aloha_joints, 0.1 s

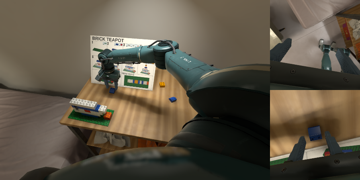R joints 78 32 -96 58 -92 73 -101, 582 -263 39, 0 1 -100, 79 61 0, 48. L joints 119 64 -108 96 103 -97 31, 452 363 297, 0 0 -100, 0 -100 0, 110. Torso joints 398. Base. Head -39 46. Camera 92 -51 547, 54 -44 -72, -63 -78 0
[2.084, 1.113, -1.887, 1.673, 1.806, -1.696, 0.540, 1.00, 1.355, 0.559, -1.680, 1.013, -1.604, 1.283, -1.758, 0.43, 0.398, 0.000, 0.000, 0.000, -0.680, 0.805]

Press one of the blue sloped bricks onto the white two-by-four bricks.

[2.084, 1.113, -1.887, 1.674, 1.806, -1.696, 0.541, 1.00, 1.328, 0.542, -1.681, 0.978, -1.606, 1.259, -1.778, 0.43, 0.398, 0.000, 0.000, 0.000, -0.678, 0.805]
